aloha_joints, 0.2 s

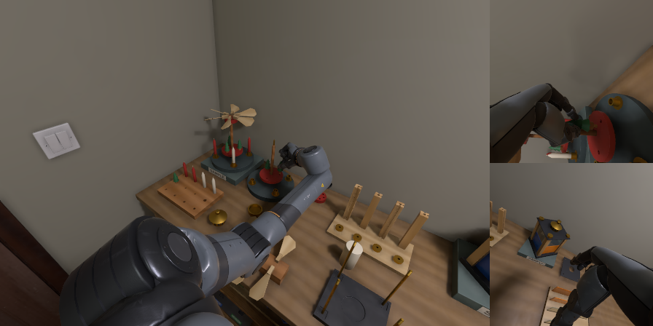R joints 64 93 -49 110 -98 67 -142, 550 -256 1149, 0 0 -100, 100 0 0, 96, tips 17 -13 122, 29 106 123, 6 107 125, -18 107 121. L joints 34 18 12 59 -47 -68 28, 640 560 954, -24 60 -76, -77 -59 -23, 1, tips 16 -33 123, 24 -56 125, 6 -45 65, -13 -42 58. Torso joints 701. Base. Head 54 36. Camera 103 71 1471, 48 65 -59, 81 -59 0
[0.593, 0.308, 0.210, 1.022, -0.814, -1.194, 0.497, 0.01, 0.016, -0.033, 0.123, 0.024, -0.056, 0.125, 0.006, -0.045, 0.065, -0.013, -0.042, 0.058, 1.122, 1.622, -0.858, 1.911, -1.705, 1.173, -2.484, 1.00, 0.017, -0.013, 0.122, 0.029, 0.106, 0.123, 0.006, 0.107, 0.125, -0.018, 0.107, 0.121, 0.701, 0.000, 0.000, 0.000, 0.941, 0.628]

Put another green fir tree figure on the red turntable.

[0.629, 0.331, 0.208, 0.932, -0.809, -1.154, 0.538, 0.00, 0.018, -0.038, 0.122, 0.024, -0.050, 0.123, 0.006, -0.045, 0.065, -0.013, -0.042, 0.058, 1.121, 1.623, -0.857, 1.911, -1.703, 1.173, -2.486, 1.00, 0.017, -0.013, 0.122, 0.029, 0.106, 0.124, 0.006, 0.107, 0.125, -0.018, 0.107, 0.121, 0.701, 0.000, 0.000, 0.001, 0.940, 0.629]
